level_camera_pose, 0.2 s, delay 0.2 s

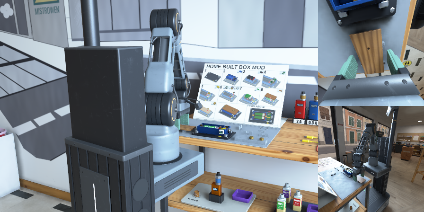R 82 403 1443, 0 100 0, -51 0 -86, 76. Base. Camera 1281, -1 21 98, 100 3 0
R521601611500600500449500414076 B500500500

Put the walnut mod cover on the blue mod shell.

R521601611500600500449500414052
